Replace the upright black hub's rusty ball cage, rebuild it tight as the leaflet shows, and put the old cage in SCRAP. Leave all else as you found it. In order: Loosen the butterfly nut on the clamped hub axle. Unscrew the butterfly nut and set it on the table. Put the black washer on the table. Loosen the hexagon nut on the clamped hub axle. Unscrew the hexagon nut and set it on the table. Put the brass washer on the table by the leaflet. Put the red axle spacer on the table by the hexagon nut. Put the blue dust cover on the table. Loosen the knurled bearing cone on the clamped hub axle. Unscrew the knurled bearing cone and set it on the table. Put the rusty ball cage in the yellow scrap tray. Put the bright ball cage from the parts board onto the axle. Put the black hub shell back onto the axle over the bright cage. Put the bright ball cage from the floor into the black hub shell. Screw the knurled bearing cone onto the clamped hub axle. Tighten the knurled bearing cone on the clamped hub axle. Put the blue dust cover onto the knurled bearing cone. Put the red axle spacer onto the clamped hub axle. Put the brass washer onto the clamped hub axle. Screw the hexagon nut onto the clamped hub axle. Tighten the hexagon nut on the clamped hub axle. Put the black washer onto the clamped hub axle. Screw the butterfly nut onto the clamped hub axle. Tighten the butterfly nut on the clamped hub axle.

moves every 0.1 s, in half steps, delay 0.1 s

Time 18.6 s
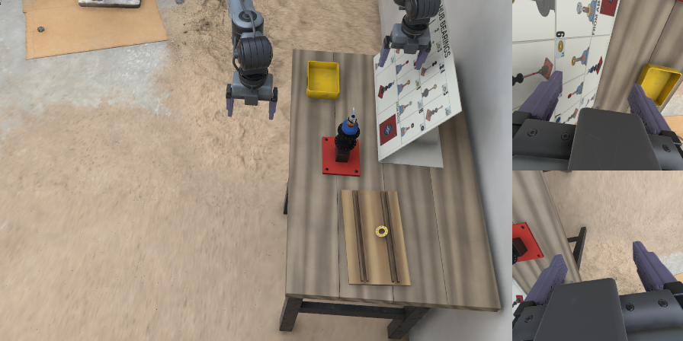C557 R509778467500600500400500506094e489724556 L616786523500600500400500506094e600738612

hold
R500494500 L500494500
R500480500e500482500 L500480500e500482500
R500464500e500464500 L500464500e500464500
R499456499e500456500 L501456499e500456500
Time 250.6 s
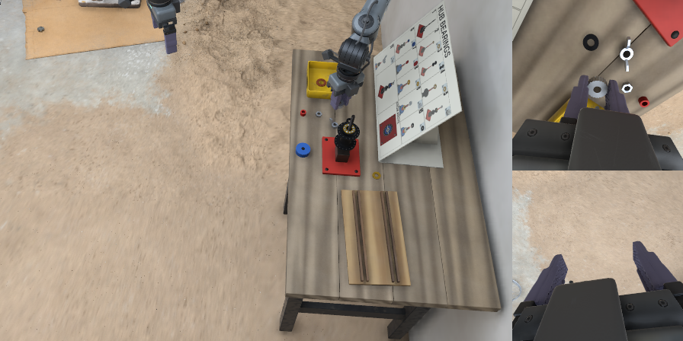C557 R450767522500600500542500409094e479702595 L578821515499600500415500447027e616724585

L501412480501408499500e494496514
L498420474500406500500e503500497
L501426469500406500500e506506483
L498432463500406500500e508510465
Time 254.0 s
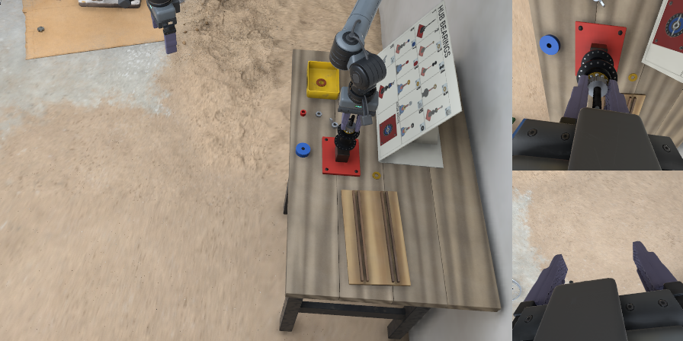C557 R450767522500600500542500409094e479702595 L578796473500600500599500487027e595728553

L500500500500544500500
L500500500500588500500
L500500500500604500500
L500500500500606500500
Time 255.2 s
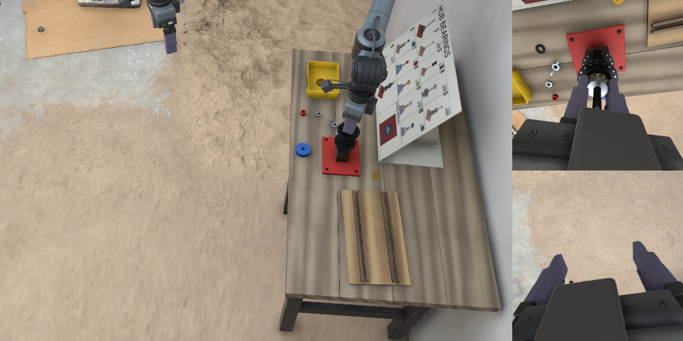C557 R450767522500600500542500409094e479702595 L577796474500600500452500412027e604729559

L500502500500604500500
L500502500500604500500
L500502500500604500500
L500502500500606500500e508500479
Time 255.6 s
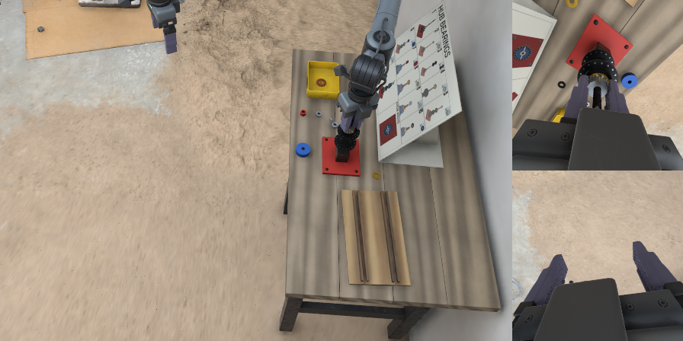C557 R450767522500600500542500409094e479702595 L578796474500600500404500473027e606729559

L500502500500606500500
L500502500500604500500
L500502500500604500500
L500502500500604500500
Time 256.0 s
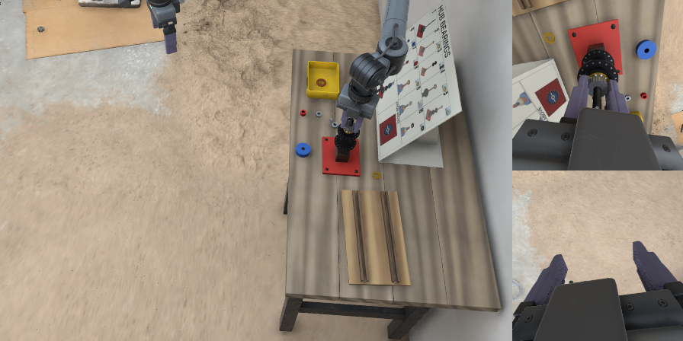C557 R450767522500600500542500409094e479702595 L578796474500600500413500550027e607729555

L500502500500604500500
L500502500500606500500
L500502500500606500500
L500502500500604500500
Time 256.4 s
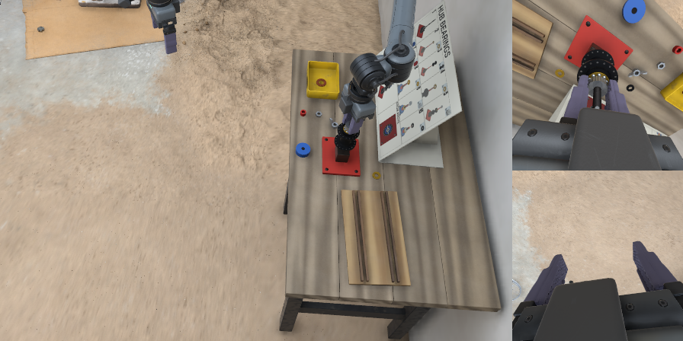C557 R450767521500600500542500409094e479702595 L578796474500600500476500597027e610728548

L500502500500604500500e515494478
L500502500500606500500e501498499
L499502501500604500500e499500501
L499502501500604500500e500500500
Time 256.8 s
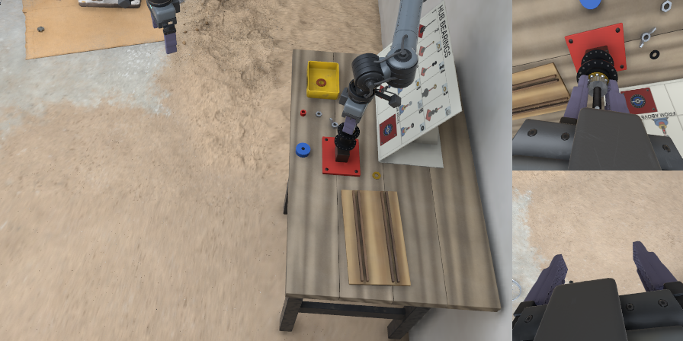C557 R450767522500600500542500409094e479702595 L578796474500600500553500585027e613727543

L499502501500606500500e501500499
L499502501500606500500e504498496
L500502503500606500500e503498497
L500502503500604500500e501500499
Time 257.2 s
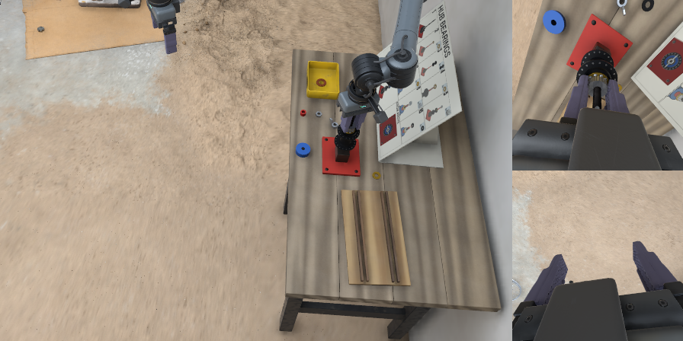C557 R450767522500600500542500409094e479702595 L578796473500600500598500521027e614727543

L501502501500604500500e499500501
L501502501500598500500e499500501
L501502501500562500500
hold
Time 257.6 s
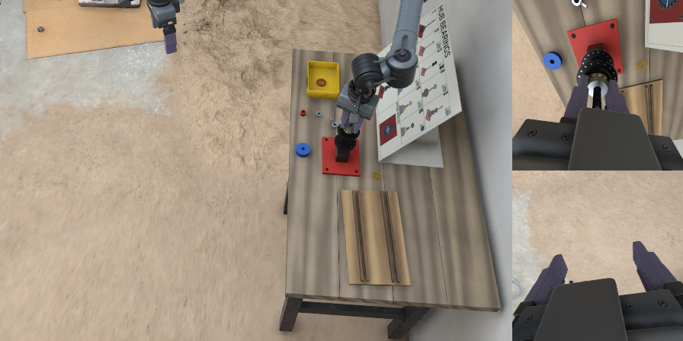C557 R450767522500600500542500409094e479702595 L578796473500600500585500447027e614727543

hold
L501502501500500500510
L501502501500500500508
hold
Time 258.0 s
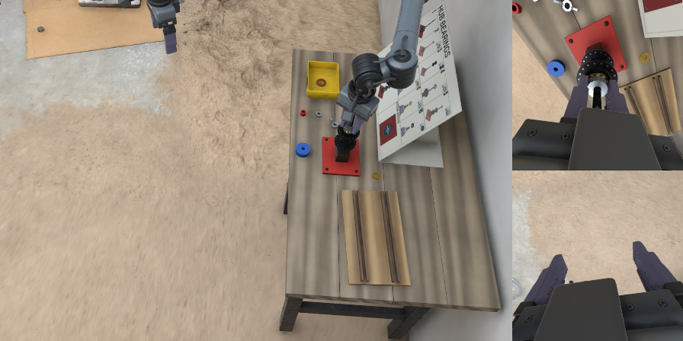C557 R450767521500600500542500409094e479702595 L578796473500600500579500439027e614727542

hold
L500498497500492500500
L499498499500454500500e479504525
L499500501500416500500
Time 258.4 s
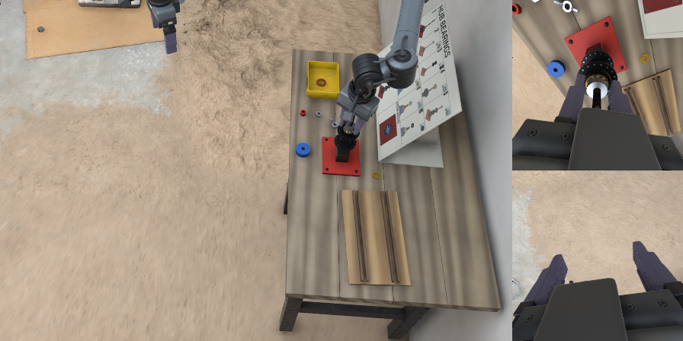C557 R450767522500600500542500409094e479702595 L578797474500600500580500440035e614727543

L498502504500398500500
L501500499500394500500
L501500499500394500500
L499500501499394499500
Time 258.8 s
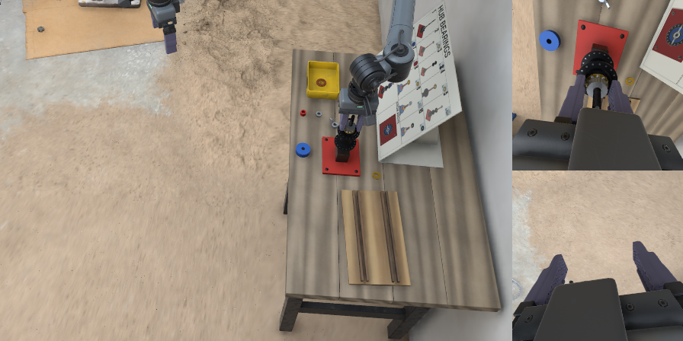C557 R450767522500600500542500409094e479702595 L578797474500600501600500507035e609728550

L500500500499396499500
L500500500500396500500
L500500500500394500500
L500500500500396500500
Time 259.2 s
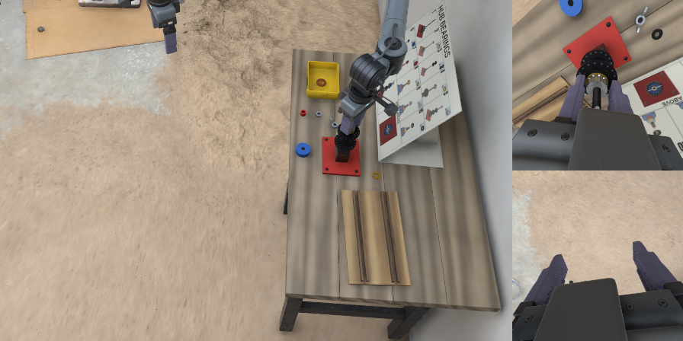C557 R450767522500600500542500409094e479702595 L578797474500600500564500577035e607729556

L501498499500396497500
L499500499500396497500
L499500499500396500500
L499500501500396500500
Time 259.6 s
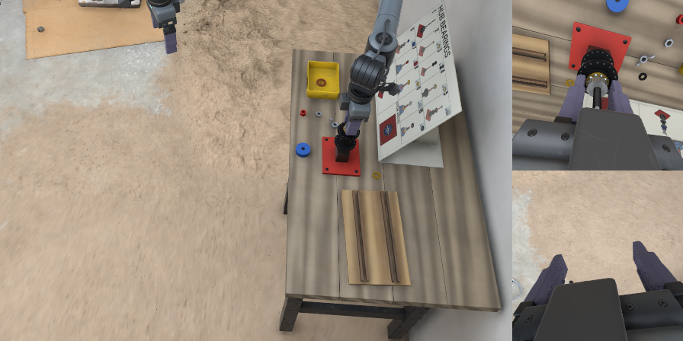C557 R450767522500600500542500409094e479702595 L578797473500600500490500599035e606729558

L500500500500396500500
L501500499499394499500
L500500500499394499500
L500500500500396500500
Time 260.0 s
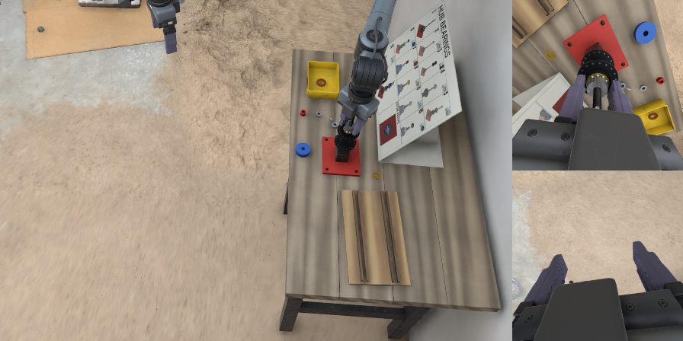C557 R450767522500600500542500409094e479702595 L578797474500600500421500562035e604729559

L500500500500396500500
L500500500501396499500
L500500500501394499500
L500500500500394500500e474498481
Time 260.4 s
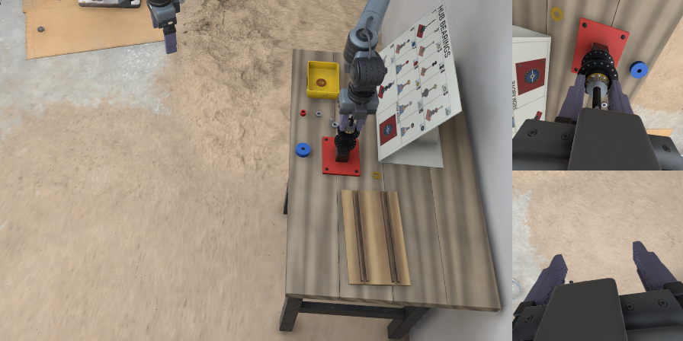C557 R450767522500600500542500409094e479702595 L578797474500600501403500477035e600729557

L500500500500396500500
L499500501500396500500
L501500499501396499500
L500500500501396499500
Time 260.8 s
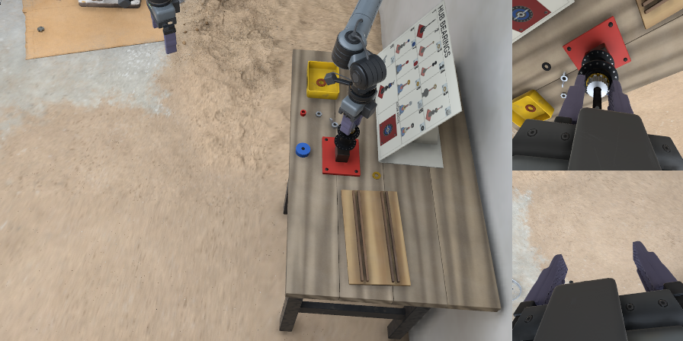C557 R450767522500600500542500409094e479702595 L578797474499600500441500419035e595728554

L500500500501396499500e471494486
L499500501501396499500e487496495
L503500500500396497500e499500499
L501500499499394499500e500502500
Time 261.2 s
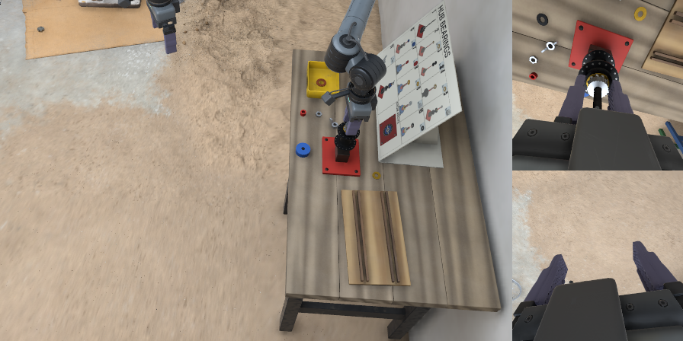C557 R450767522500600500542500409094e479702595 L577797474500600501516501401035e589727551

L499500499500394500500e503502500
L500500500500396500500e503500500
L501500499500396500500e501500501
L500500500500400500500e501500501
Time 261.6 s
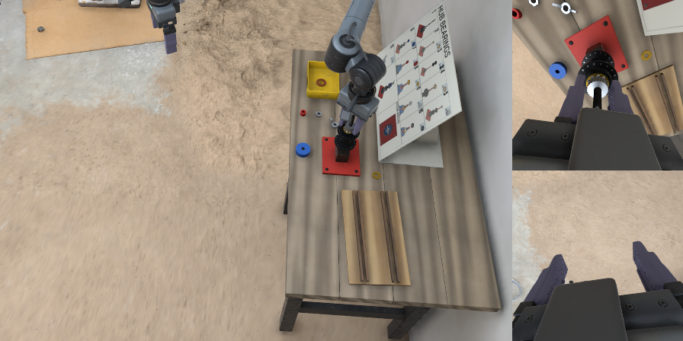C557 R450767522500600500542500409094e479702595 L578797474500600500582500443035e589727551

L500500500500438500500
L500500500500478500500
hold
L500500500500500500465
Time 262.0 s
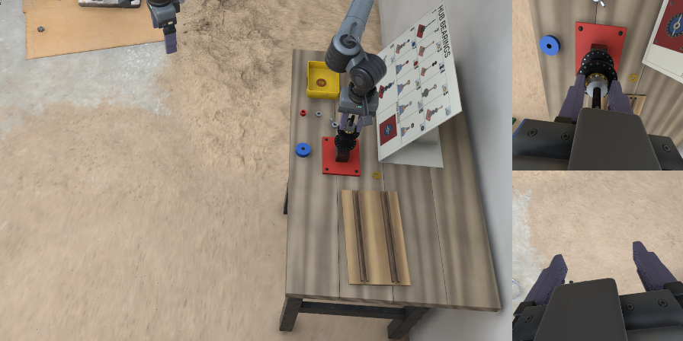C557 R450767522500600500542500409094e479702595 L578797474500600500599501487035e588727551

hold
hold
hold
hold
hold
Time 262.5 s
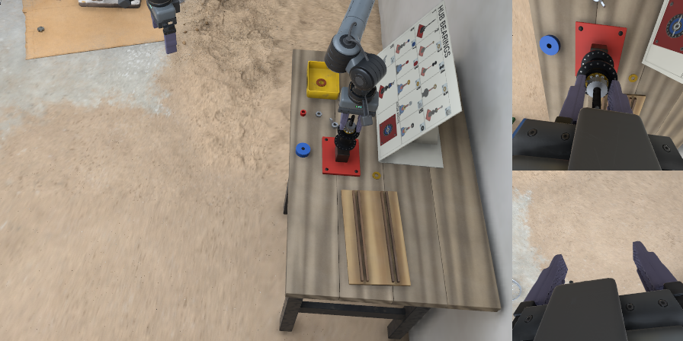C557 R450767522500600500542500409094e479702595 L578797474500600500599501487027e588727551

L500500500500508500500
L500500500500544500500
L500500500500584500500
L500500500500602500500
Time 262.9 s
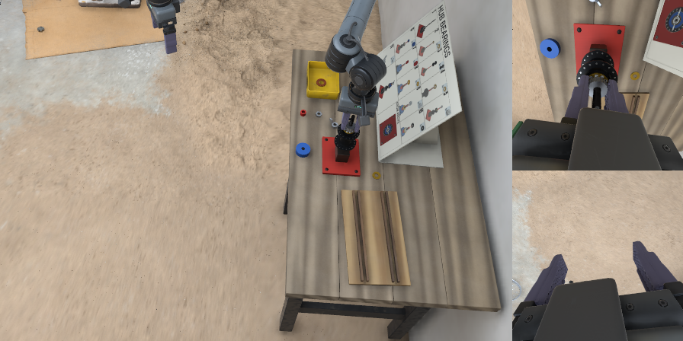C557 R450767522500600500542500409094e479702595 L578797474500600500596500473026e590727552

L500500500500606500500
L500500500500608500500
L500500500500606500500
L500500500500606500500
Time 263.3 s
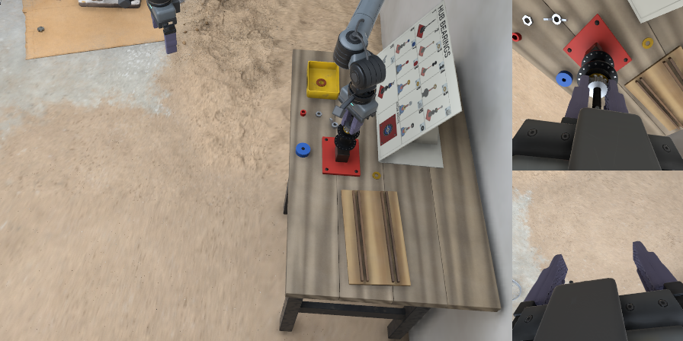C557 R450767522500600500542500409094e479702595 L578797474500600501549500413025e598729555

L500500500500606500500
L500500500500606500500
L500500500500604500500
L500500500501604501500
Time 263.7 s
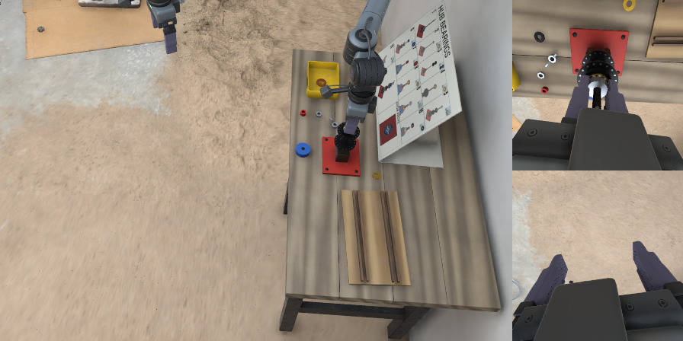C557 R450767522500600500542500409094e479702595 L578797474500600500471500404025e602729558

L500500500501604501500
L500500500500606500500
L500500500500606500500
L500500500501604501500
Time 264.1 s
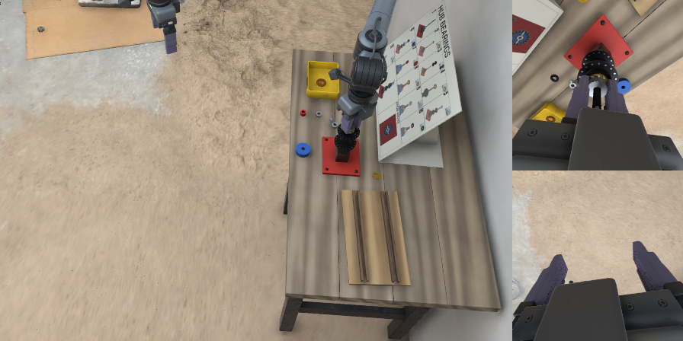C557 R450767522500600500542500409094e479702595 L578797474500600500407500464025e605729559

L500500500500604500500
L500500500500606500500
L500500500501604501500
L500500500500604500500e509498480
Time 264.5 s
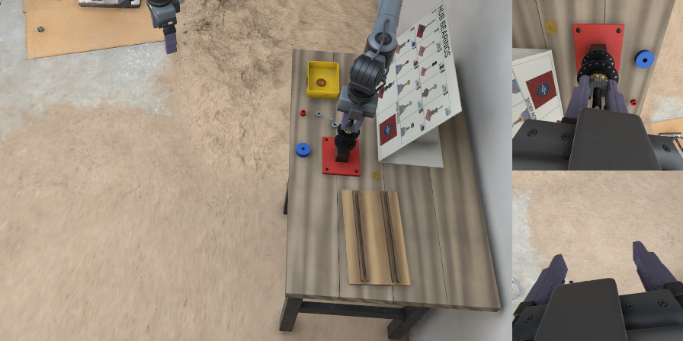C557 R450767522500600500542500409094e479702595 L578797474500600500405500532025e606729558

L500500500500604500500
L500500500500604500500
L500500500501606501500
L500500500501604501500
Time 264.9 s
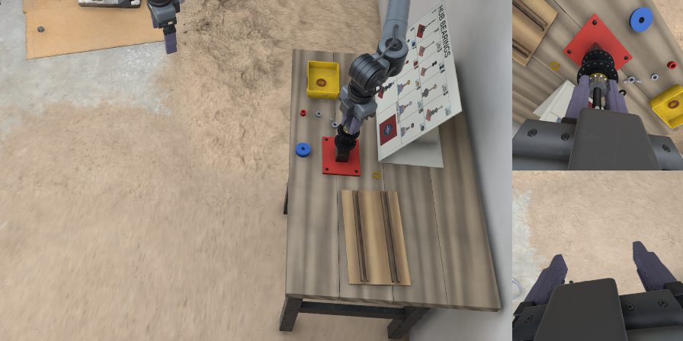C557 R450767522500600500542500409094e479702595 L578797474500600500457500590025e608729554

L500500500500604500500
L500500500500604500500
L500500500500606500500
L500500500500606500500e524492467
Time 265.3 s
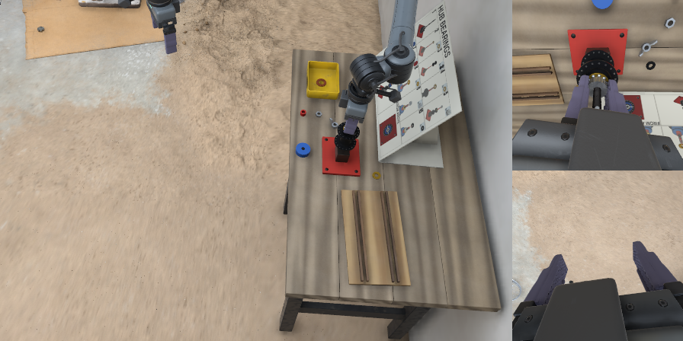C557 R450767522500600500542500409094e479702595 L578797474500600500535500594025e611728547

L500500500500604500500e512496483
L500500500500604500500e502500496
L500500500500604500500e497500500
L500500500501606501500e499500501
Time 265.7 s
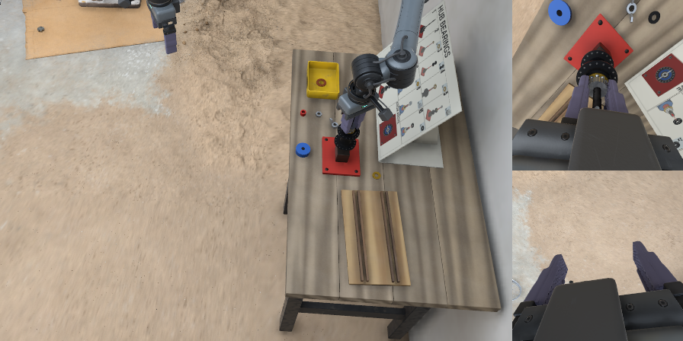C557 R450767522500600500542500409094e479702595 L578797474500600500591500540025e614727542

L500500500501606501500e499500501
L501500501500606500500e499502501
L500500500500598500500e500500497
L500500500500562500500
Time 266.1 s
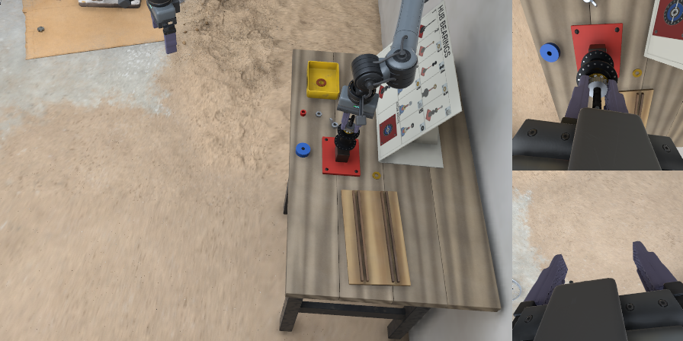C557 R450767522500600500542500409094e479702595 L578797474500600500589500454025e615727542

hold
hold
L500500500500500500510
hold
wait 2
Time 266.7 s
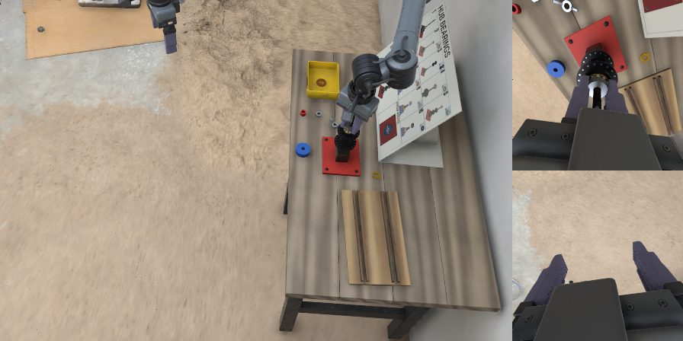C557 R450767522500600500542500409094e479702595 L578797474500600500579500439025e615726541

hold
hold
L500500500500492500500
L500500500500456500500
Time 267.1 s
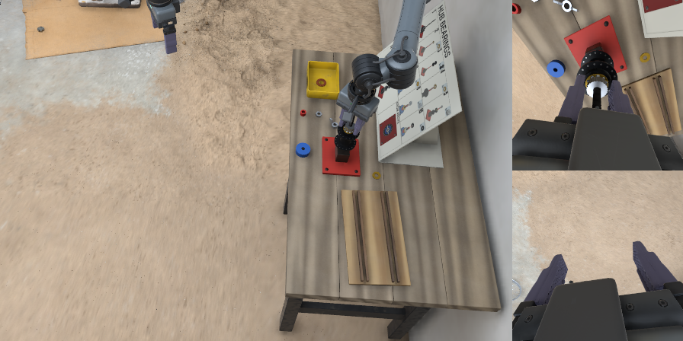C557 R450767522500600500542500409094e479702595 L578797474500600500579500439035e615726541

L499500501500418500500
L500500503500400500500
L501500501500396500500
L501500499500396500500
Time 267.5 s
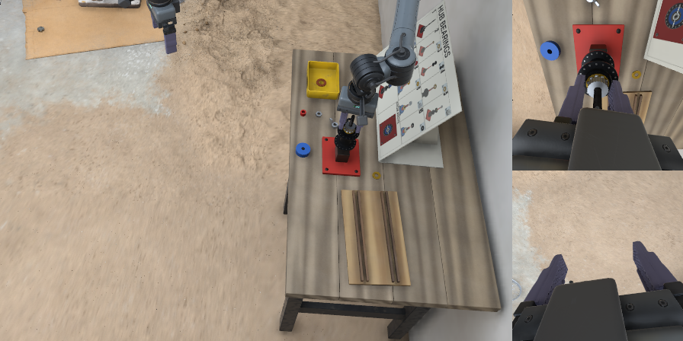C557 R450767522500600500542500409094e479702595 L577797474500600500599500486035e611728547

L500500500500398500500
L499500499499398499500
L500500500500398497500
L500498500500398500500
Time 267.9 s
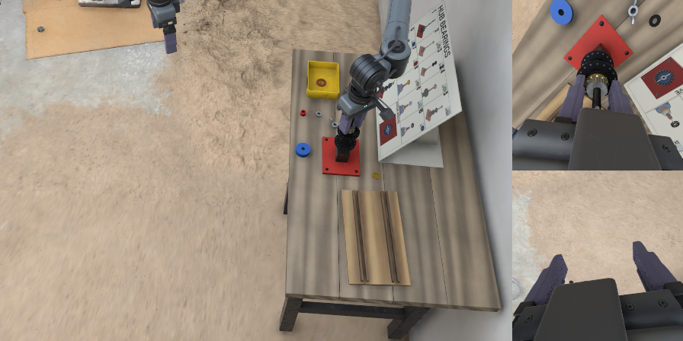C557 R450767522500600500542500409094e479702595 L577797474500600500580500561035e608729554

L500500500500398500500
L500500500499398499500
L500498497499396499500
L500500500500396500500
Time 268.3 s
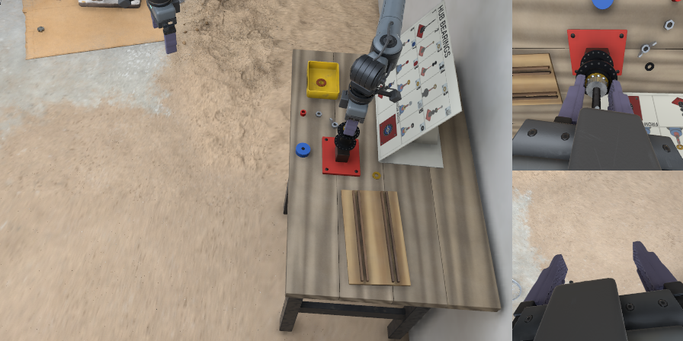C557 R450767522500600500542500409094e479702595 L578797474500600500504500600035e606729558

L499502501500398500500
L500500500501398499500
L501500499501398499500
L500500500499398499500
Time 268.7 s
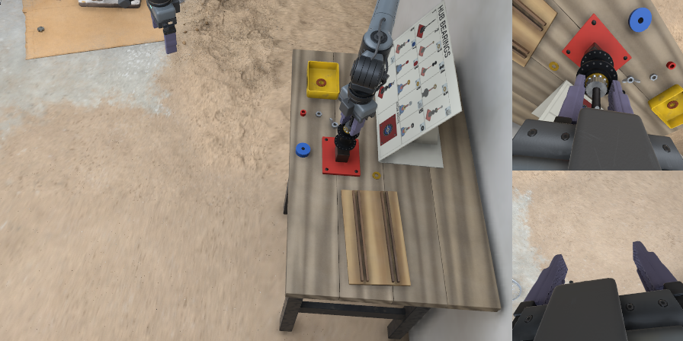C557 R450767522500600500542500409094e479702595 L578797474500600501440499580035e604729559

L500500500499396499500
L500500500500396500500
L499500499500398500500
L500500500500398500500e479500484
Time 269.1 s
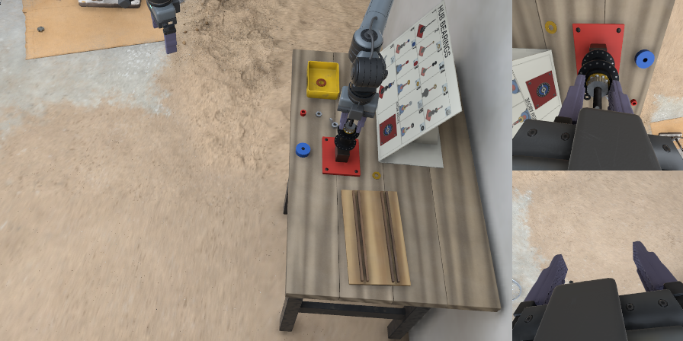C557 R450767522500600500542500409094e479702595 L578797474500600500401500513035e602729559

L500500500501398499500
L499498501501398499500
L500500500500398500500
L500500500500398500500
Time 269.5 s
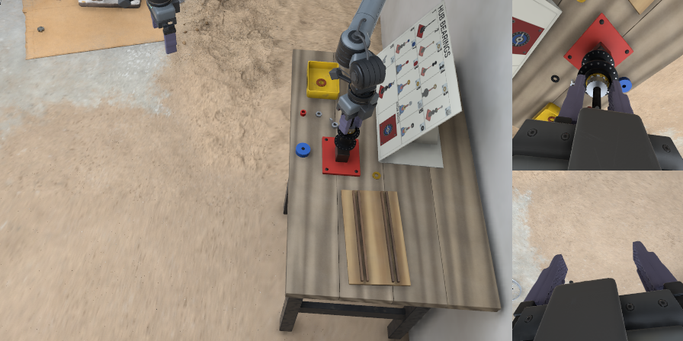C557 R450767522500600500542500409094e479702595 L578797474500600500420500440035e598729555

L500500500501398499500
L501500499500398497500
L500500500501396499500e473492489
L499500501500398500500e490496495
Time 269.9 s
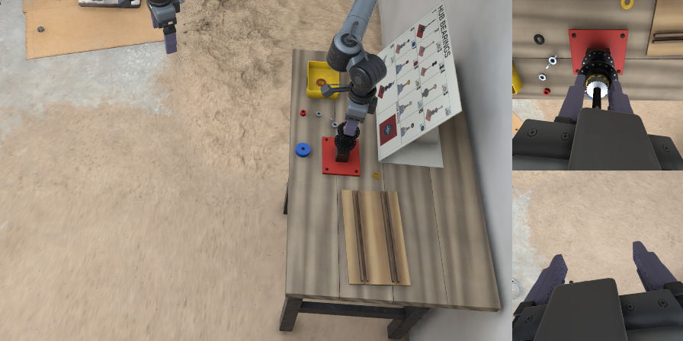C557 R450767522500600500542500409094e479702595 L578797474500600500486500401035e590727552

L503500500499404499500e496498498
L500500500500440500500
L499500499500480500500
hold
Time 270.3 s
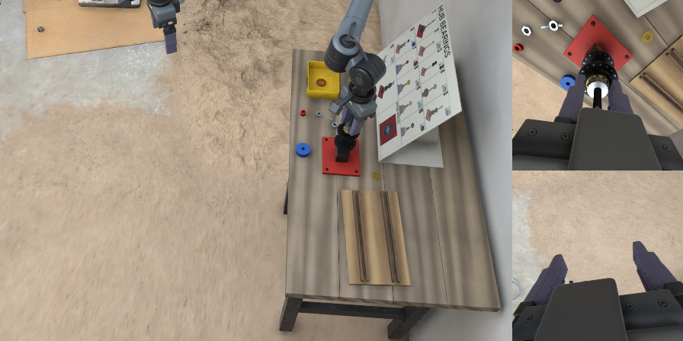C557 R450767522500600500542500409094e479702595 L578797474500600500549500413035e588727551

L501500501500500500465
L501500501
hold
hold
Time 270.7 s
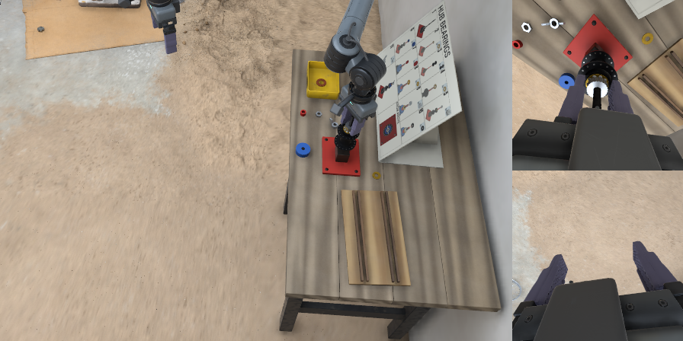C557 R450767522500600500542500409094e479702595 L578797474500600500550500414035e587727551

hold
hold
L500500500500508500500
L500500500500544500500
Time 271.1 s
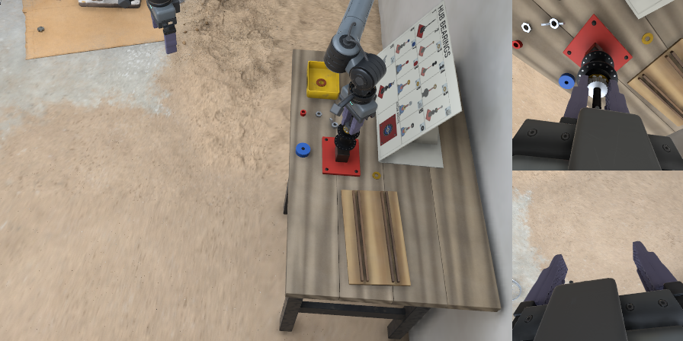C557 R450767522500600500542500409094e479702595 L578797474500600500550500413027e587727551

L500500500500584500500
L500500500500600500500
L500500500500604500500
L499500501500604500500
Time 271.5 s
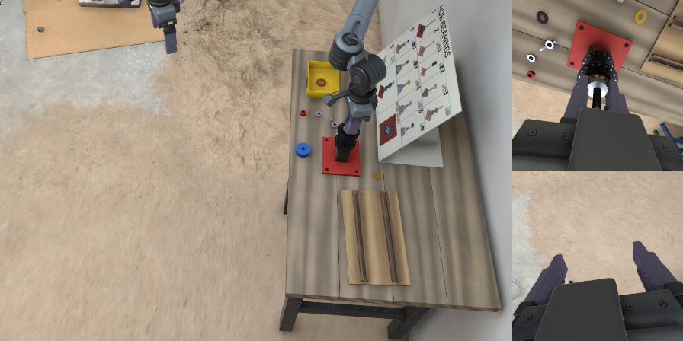C557 R450767522500600500542500409094e479702595 L578797474500600500501500400027e594728553

L499500501500604500500
L499500501500606500500
L499500501500604500500
L499500501500604500500
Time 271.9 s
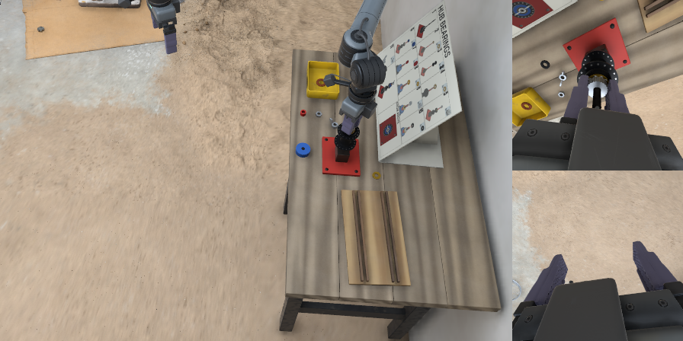C557 R450767522500600500542500409094e479702595 L578797473500600500430500429027e600729557

L499500501500604500500
L499500501500604500500
L499500501500604500500
L500500503500606500500
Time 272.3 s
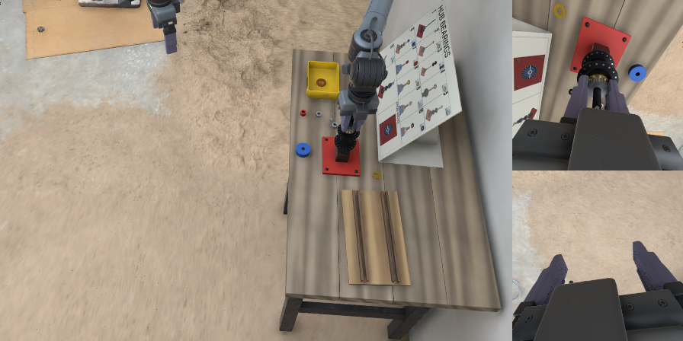C557 R450767521500600500542500409094e479702595 L578797473500600500400500499027e603729559

L501500501500604500500
L501500501501604501500
L501500501501604501500
L501500501500604500500
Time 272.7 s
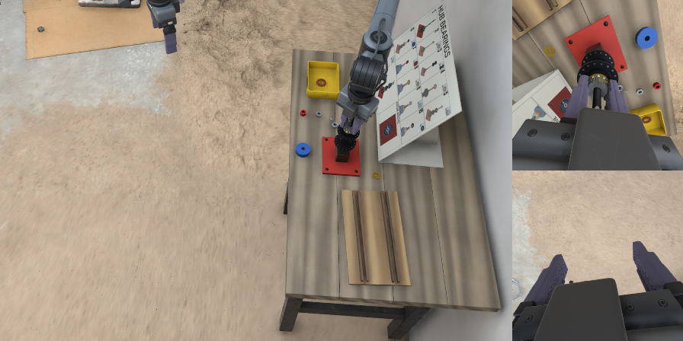C557 R450767522500600500542500409094e479702595 L577797473500600500429500570027e605729559

L501500501500604500500
L501500501500604500500
L501500501500604500500
L500502500500604500500
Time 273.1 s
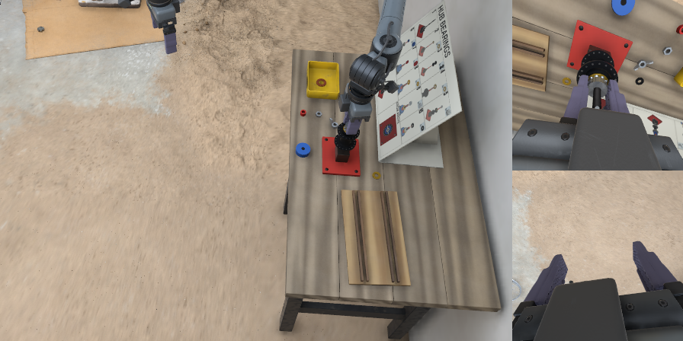C557 R450767521500600500542500409094e479702595 L577797474500600500499500600027e607729557

L500502500500604500500
L500500500500604500500
L500500500500604500500
L500500500500604500500
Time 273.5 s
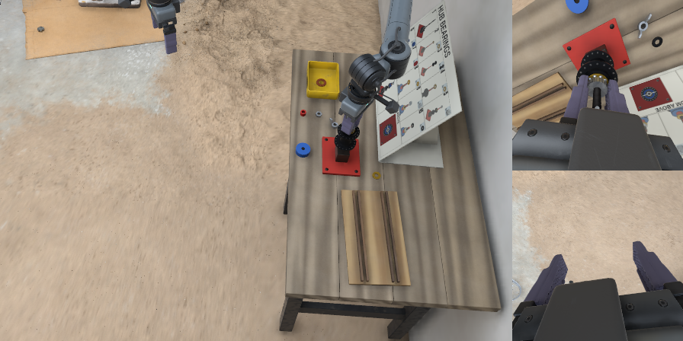C557 R450767522500600500542500409094e479702595 L577797474500600500570500571027e609729552

L500500500500604500500
L500502500500602500500
L500502500500596500500e525492468
L500502500500560500500
